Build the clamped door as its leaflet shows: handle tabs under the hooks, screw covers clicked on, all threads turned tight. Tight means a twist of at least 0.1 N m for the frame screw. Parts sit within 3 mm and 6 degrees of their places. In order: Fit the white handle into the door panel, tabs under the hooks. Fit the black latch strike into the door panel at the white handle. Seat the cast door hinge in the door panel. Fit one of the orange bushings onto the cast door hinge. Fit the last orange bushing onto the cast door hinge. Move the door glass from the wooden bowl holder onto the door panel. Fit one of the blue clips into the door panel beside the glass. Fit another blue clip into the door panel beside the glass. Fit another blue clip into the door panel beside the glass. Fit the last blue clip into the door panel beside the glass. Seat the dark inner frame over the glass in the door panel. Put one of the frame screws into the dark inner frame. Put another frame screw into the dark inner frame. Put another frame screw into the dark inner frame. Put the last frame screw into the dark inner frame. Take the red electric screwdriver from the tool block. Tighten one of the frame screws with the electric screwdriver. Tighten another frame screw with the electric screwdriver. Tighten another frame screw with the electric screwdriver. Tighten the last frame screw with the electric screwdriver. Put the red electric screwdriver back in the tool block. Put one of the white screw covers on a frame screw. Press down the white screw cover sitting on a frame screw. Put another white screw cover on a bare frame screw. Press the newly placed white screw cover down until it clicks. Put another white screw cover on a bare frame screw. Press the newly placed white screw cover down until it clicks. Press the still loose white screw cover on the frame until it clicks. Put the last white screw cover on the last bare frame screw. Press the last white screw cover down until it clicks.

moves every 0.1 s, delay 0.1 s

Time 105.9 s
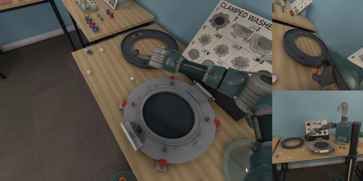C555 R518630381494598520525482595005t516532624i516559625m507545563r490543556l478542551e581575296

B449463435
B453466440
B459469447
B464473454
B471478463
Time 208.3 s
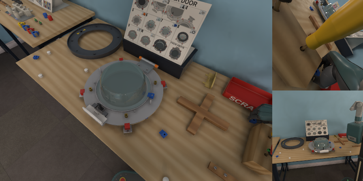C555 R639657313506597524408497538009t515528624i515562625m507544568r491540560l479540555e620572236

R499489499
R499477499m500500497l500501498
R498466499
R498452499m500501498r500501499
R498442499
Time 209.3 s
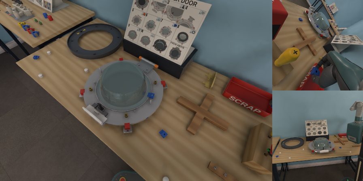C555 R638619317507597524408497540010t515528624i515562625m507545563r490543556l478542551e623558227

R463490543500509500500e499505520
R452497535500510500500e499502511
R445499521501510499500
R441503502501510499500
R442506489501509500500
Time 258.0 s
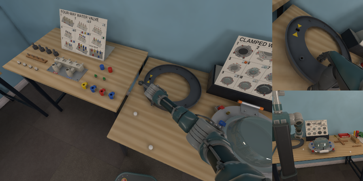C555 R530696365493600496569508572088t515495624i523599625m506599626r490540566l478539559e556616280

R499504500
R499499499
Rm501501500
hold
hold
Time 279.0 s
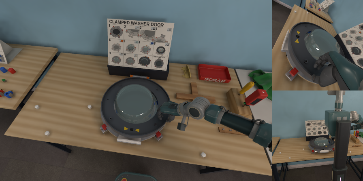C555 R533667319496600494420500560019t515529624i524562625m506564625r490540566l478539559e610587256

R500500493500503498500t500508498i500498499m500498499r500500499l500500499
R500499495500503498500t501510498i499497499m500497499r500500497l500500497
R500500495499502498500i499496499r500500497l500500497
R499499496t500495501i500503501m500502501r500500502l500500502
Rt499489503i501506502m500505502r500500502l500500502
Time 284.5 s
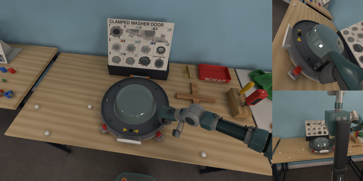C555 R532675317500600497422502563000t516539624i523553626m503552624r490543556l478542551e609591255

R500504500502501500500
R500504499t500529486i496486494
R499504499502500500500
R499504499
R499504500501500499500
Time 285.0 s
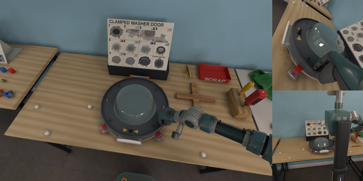C555 R532678317499600500423500563000t516540624i523553626m505553624r490543556l478542551e608593254

R499503500501500499500t499529486i497484493
R499500500500500500500
hold
hold
hold
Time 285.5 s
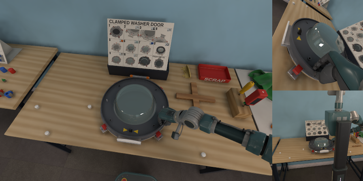C555 R532678317499600500423499563000t516539624i524552626m505552624r490543556l478542551e608593254

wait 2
R499500500500500499500
hold
R498499500500501499500
R497499500500502500500
hold
R496498500500501500500t498530485i496486494
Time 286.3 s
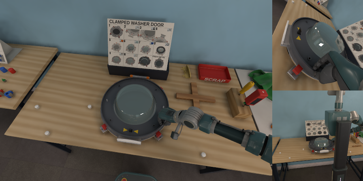C555 R532678317500600500424500565000t516539624i524552626m505552624r490543556l478542551e607594254

R496498500500501500500
hold
hold
Ri498485493
hold
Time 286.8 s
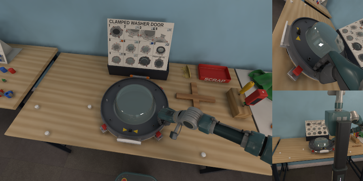C555 R531678317500600499425500566000t515539624i522552626m505553624r490543556l478542551e607594254

hold
Ri494489495
hold
R498499499500499499500
R499502500500498498500i495486494
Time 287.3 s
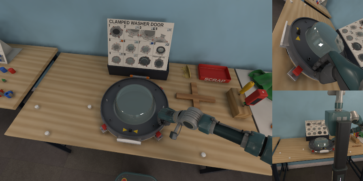C555 R531678317500600499425500566000t515539624i525552626m505552624r490543556l478542551e607594254

R499503500500498498500
hold
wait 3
R499502501
R498502501500501499500
R498502501500502499500
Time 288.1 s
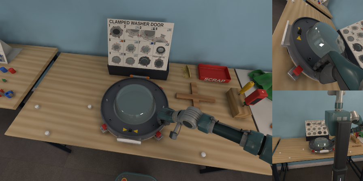C555 R531678317501600499424501564000t515539624i523552626m505552624r490543556l478542551e607594255

R497501501500502500500
hold
R497501501500501500500
hold
hold
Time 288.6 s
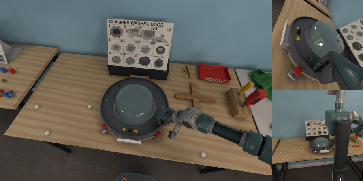C555 R531678317501600499425502567000t514539624i523551626m505552624r490543556l478542551e606595255

hold
R497503501500498499500
R497505501500497498500
R498505501500497498500m501492496
R499500500500500500500
R498500500500502501500
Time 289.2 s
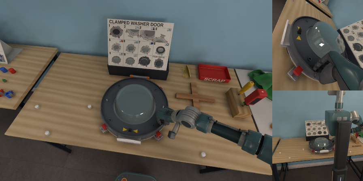C555 R531678318503600499424503565000t514538624i523551625m505551624r490543556l478542551e606595256

hold
hold
hold
hold
R497500501500501500500
hold
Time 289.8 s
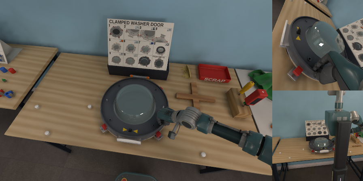C555 R531678317502600499425502566000t514538624i523551625m507551624r490543556l478542551e606595255

R496500501501501500500
R496500501501501500500
R495499501500501500500
R495499501500501500500t501531485
hold
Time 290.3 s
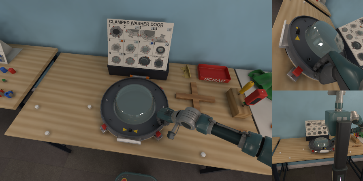C555 R530678317502600499427502568000t514538624i523551625m507551624r490543556l478542551e606596254

R495499501500501501500
hold
Rt502532485i498488495
R495499501501500500500
hold
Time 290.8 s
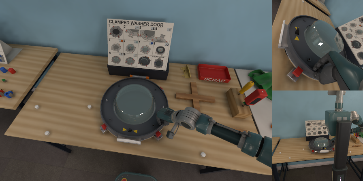C555 R530678317502600498428502569000t514538624i523550625m507551624r490543556l478542551e606596254

Rt502532484i496491496
hold
R494501500499497500500
R494503500499495499500
Rt503533484
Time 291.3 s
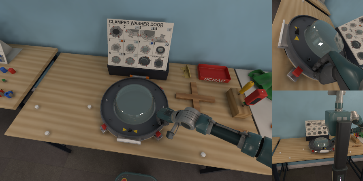C555 R530678318503600499427503569000t514537624i525550625m507551624r490543556l478542551e605596254

R498500500500500500500
hold
R498500500
hold
Rt504533484i496489495
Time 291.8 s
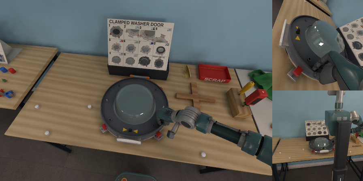C555 R531678317503600498426504567000t515537624i525550625m507551624r490543556l478542551e606596255

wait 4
R496500500500501500500
R496499500
R495499500500501500500
R495499501500502500500
R494498501
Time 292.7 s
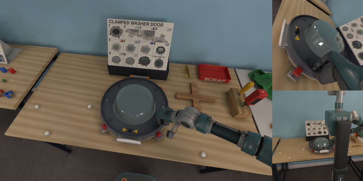C555 R530678317503600498428504569000t515537624i524550625m507551624r490543556l478542551e605596254

hold
hold
R494499500t505533483
R494501500501498499500
R494503501500497499500
hold
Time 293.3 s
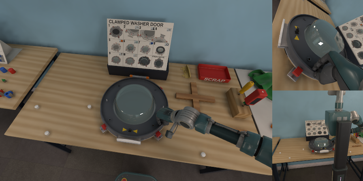C555 R530678318504600498428504569000t514537624i524550625m507551624r490543556l478542551e605597255

R499500500500500500500
Rt506534483i497491496m499495497
R498500500
hold
R497500500
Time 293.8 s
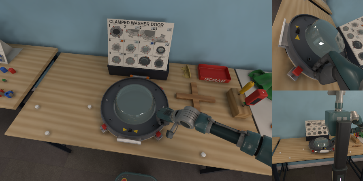C555 R531678318505600498427505568000t515537624i524550625m507551624r490543556l478542551e605596255

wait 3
R496500500501501500500
hold
R496499500500501500500
R495499501500501500500t506534483m499492496
R494499501500502500500
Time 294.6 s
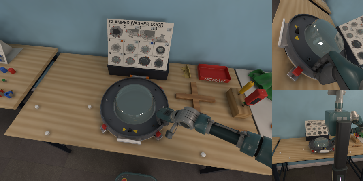C555 R530678317505600498428505570000t515537624i524550625m507552624r490543556l478542551e605597254

hold
R494498501
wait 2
R494499501500499500500
R494501501500498499500
R494502501499497499500
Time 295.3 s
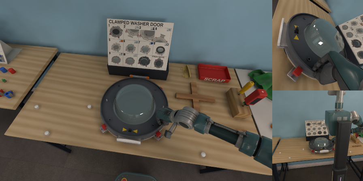C555 R530678318506600498429506570000t515537624i524550625m507551624r490543556l478542551e604597254

hold
hold
R499500500500500500500
hold
hold
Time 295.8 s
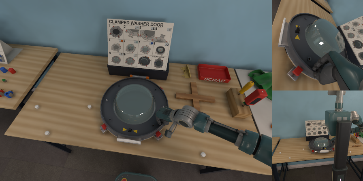C555 R530678318507600497428507569000t515537624i524550625m507551624r490543556l478542551e605597255

hold
Rt507534483
hold
Rt504520493i498494498m499496498
R498500499t500502500i500499500m500499500
R499500499t500499500i500501500m500501500
R500500498t500499500i500502500m500502500
Rt500499499i501505501m500503500
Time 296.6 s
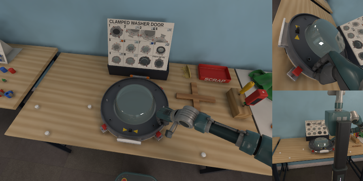C555 R531678317506600497428507569002t515534625i525551625m507552624r490543556l478542551e605597255

Rt500499499i500504500m500503500
R500500498t500494499i501511500m500508500r500499502l500499501
Rt500496500i500512500m500507501r500498506l501498505
Rt500498500i500512499m500506501r500498504l500498504
Ri499508500m499503501r500497504l500500505
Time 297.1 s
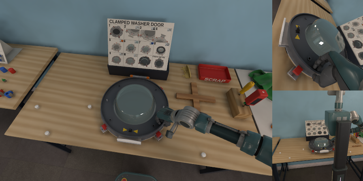C555 R531678317507600497428507569015t515530624i525561625m507560625r490542559l478540553e606596254

R499499499t500501500i498506500r500498504l500499504
R499497499i498502500l501499504
R499494499i499501500
R498490499i500496500r500500502
R498487499i501495501l500500501
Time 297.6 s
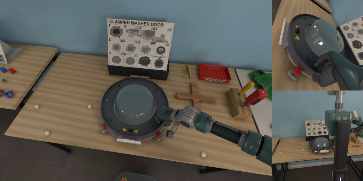C555 R531676317507600497428507569018t515531624i523567625m506562625r490539564l479539559e606596254

R499488499r500501501
R499490500r500501501
R499494500
hold
hold
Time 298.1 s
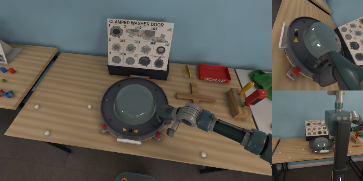C555 R531671317507600497428507569016t515531624i524562626m506562625r490540566l479539560e607594254

hold
Rt500497501i500505501m500498498
Rt499484503i498519503m499487487
Rt500471502i497531502m499482469
Rt500465499i494535498m500485458
Rt501471496i495525495m501494465
Ri494513496m501500481
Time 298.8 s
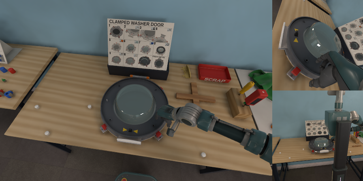C555 R531671317507600497428507569048t515505627i521593628m505544595r490540566l479539560e607594254

Rm501500493
Rt500497499m500500497
hold
Ri500501500
hold
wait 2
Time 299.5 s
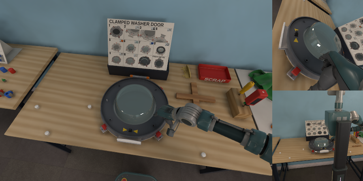C555 R531671317507600497428507569071t515488623i515604624m506543575r490540566l479539560e607594254

R505500499501503500500t500509501i500496501
R512502498501506499500t500514501i500491501
R524504498502512499500t500515499i500488501
R535506498503516499500t500513494i500491500
R545507498504521498500t500513486i500491492
R551508498504524498500t500511485i500490486
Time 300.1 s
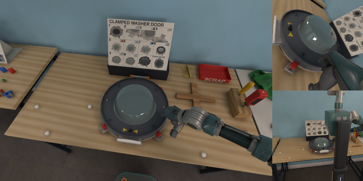C555 R541673317507600498439506579047t515505622i515592626m506543575r490540566l479539560e610593247

R553508498504525497500t501509488i501489483
R553508498504525497500t501511494i501490488
R553508498504525496500t501510498i501490495
R553509499504525496500t501511499i501490499
R553508499504525496500t501505500i501495500
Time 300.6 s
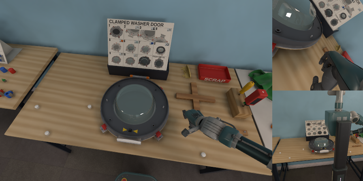C555 R569678317511599500480502598022t517522607i516575608m506543575r490540566l479539560e614590234

R553508499503525496500t500500499i501497499m500500498r500500499l500500499
R553508499502525496500t499493500i500498500m500500499r499500500l501500500
R552509499502525495500t500499500i500495500e499502498
R552508499502525495500t500502500m500500501r500500501
R551507499502524495500
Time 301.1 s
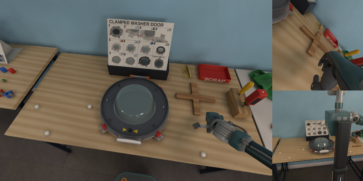C555 R597683317517599498525498597017t517523606i517567608m506543573r490540566l479539559e614591230

R547507498501522496500t500504500i500499500
R540506498500519496500t501504499i501495498m500500499r500500499l500500499
R528504499500514497500t500501500i500499500m500501500r499500500l500501500
R517502499500509498500t500501499i500498499r500500499
R507500499t500500501i499502501m500500501r500500501
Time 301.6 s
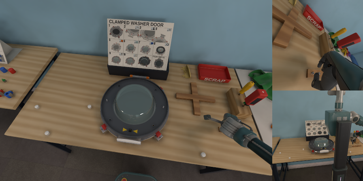C555 R620687316521597492558495581008t517530606i518562607m506543573r490540566l479539559e611595231

R502499499500501499500
Rl500499500
hold
R499500500
R502506499
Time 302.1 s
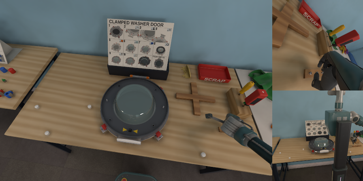C555 R623687316522597491561494579009t517530607i518564608m506543574r490540566l479539560e611595232

R504513497
R505519496501500500500
R505521496
R503518497
R500513499
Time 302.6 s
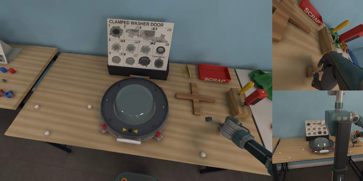C555 R625696315521597491561494579009t517530607i518564608m506543574r490540566l479539560e608599232

R499506499
hold
R499499499
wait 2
R499501499
R499503499
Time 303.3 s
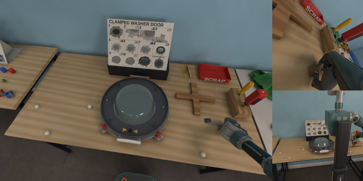C555 R625699315521597491561494579009t517530607i518564608m506543574r490540566l479539560e607602233

R499505499
R500504499
R499499499
hold
hold
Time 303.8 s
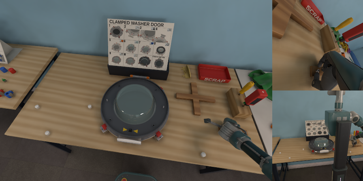C555 R626700315521597491561494579008t517530606i518564608m506543574r490540566l479539560e607603234

hold
R499499499
Rt500499500
R500499499
R500499498
R500498497
hold
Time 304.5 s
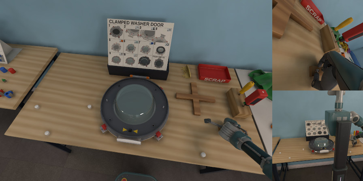C555 R626699315521597491561494579009t517529606i518564608m506543574r490540566l479539560e606602233

hold
hold
R498500500
hold
R498500500
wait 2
Rt500503500i500497500
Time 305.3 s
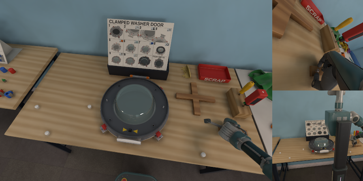C555 R625700315521597491561494579009t517529606i518564608m506543574r490540566l479539560e606602233

Rt500505500i500495500
Ri501495500
Ri501495500
Ri501495500
Rt500502500i500495500
Rt501499500i500499500
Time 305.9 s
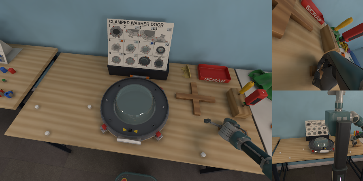C555 R625700315521597491561494579001t517534606i519558608m506543574r490540566l479539560e606602233

Rt501499499i500499499m500500499r500500498l500501499
Rm500500498l500501498
Rt500502499i500498499m500500497r500500497
Rr500501498l501500498
R499500499m500500498r500501498
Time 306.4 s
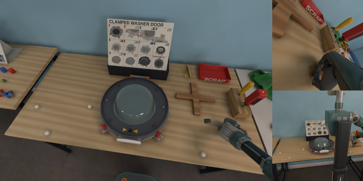C555 R625700315521597491561494579002t518533606i519556608m506543572r490540564l478540558e606602233

hold
hold
hold
hold
R499498499
R499497499
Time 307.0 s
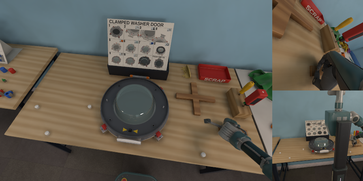C555 R626700315521597491561494579001t518534606i519556608m506543570r490541563l479539557e606602233

R500496499
R500495499
R499496500
hold
R498499500
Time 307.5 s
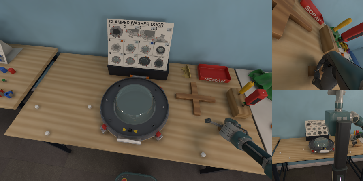C555 R626698315522597491561494579001t518534606i519556608m506543570r490541563l479539557e607602233

hold
hold
R499498499
R499496499
R499493499
R498489499
